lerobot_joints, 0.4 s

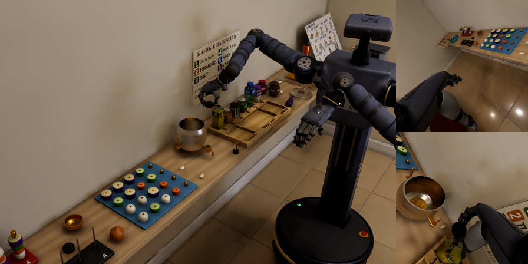R joints 60 111 -67 124 -123 84 -97, 315 -585 203, -16 -8 -98, 41 -91 0, 35, tips 16 22 124, 24 72 126, 6 73 125, -10 43 56, -22 42 51. L joints 86 18 -54 99 60 -102 45, 547 15 366, 0 0 -100, -93 37 1, 96, tips 15 12 123, 21 -106 124, 4 -106 125, -13 -107 122, -28 -104 102. Torso joints 675. Base. Camera 1817 468 1192, -68 -51 -53, -60 80 1
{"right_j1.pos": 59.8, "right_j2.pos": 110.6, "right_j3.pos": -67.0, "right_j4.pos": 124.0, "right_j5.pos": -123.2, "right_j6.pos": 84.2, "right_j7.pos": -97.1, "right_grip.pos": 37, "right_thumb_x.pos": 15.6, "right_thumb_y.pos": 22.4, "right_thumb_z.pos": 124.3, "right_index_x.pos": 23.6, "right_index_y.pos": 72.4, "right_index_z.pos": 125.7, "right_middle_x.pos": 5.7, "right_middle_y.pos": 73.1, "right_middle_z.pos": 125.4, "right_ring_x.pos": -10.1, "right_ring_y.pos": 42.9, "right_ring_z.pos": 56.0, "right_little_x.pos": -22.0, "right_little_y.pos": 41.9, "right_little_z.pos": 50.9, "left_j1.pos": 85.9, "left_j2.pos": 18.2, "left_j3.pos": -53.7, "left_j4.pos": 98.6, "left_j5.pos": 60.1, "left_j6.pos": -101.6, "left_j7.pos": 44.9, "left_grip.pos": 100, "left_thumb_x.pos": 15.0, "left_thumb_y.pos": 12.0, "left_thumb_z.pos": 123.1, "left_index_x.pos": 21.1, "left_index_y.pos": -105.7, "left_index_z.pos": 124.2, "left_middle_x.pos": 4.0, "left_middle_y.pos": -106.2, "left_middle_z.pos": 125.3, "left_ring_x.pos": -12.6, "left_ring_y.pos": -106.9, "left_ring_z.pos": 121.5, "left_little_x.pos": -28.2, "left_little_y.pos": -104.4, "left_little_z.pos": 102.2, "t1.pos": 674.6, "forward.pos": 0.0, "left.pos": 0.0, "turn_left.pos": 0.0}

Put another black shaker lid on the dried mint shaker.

{"right_j1.pos": 59.8, "right_j2.pos": 110.8, "right_j3.pos": -67.1, "right_j4.pos": 124.1, "right_j5.pos": -123.2, "right_j6.pos": 84.1, "right_j7.pos": -97.1, "right_grip.pos": 21, "right_thumb_x.pos": 16.7, "right_thumb_y.pos": 39.8, "right_thumb_z.pos": 120.2, "right_index_x.pos": 22.5, "right_index_y.pos": 63.2, "right_index_z.pos": 124.0, "right_middle_x.pos": 5.6, "right_middle_y.pos": 64.0, "right_middle_z.pos": 123.0, "right_ring_x.pos": -10.6, "right_ring_y.pos": 42.5, "right_ring_z.pos": 55.6, "right_little_x.pos": -21.3, "right_little_y.pos": 41.1, "right_little_z.pos": 51.8, "left_j1.pos": 85.9, "left_j2.pos": 18.2, "left_j3.pos": -53.7, "left_j4.pos": 98.8, "left_j5.pos": 60.0, "left_j6.pos": -101.6, "left_j7.pos": 45.0, "left_grip.pos": 100, "left_thumb_x.pos": 15.0, "left_thumb_y.pos": 12.0, "left_thumb_z.pos": 123.1, "left_index_x.pos": 21.1, "left_index_y.pos": -105.6, "left_index_z.pos": 124.2, "left_middle_x.pos": 4.0, "left_middle_y.pos": -106.2, "left_middle_z.pos": 125.3, "left_ring_x.pos": -12.6, "left_ring_y.pos": -106.9, "left_ring_z.pos": 121.5, "left_little_x.pos": -28.2, "left_little_y.pos": -104.4, "left_little_z.pos": 102.2, "t1.pos": 674.6, "forward.pos": -105.1, "left.pos": 0.1, "turn_left.pos": -0.2}
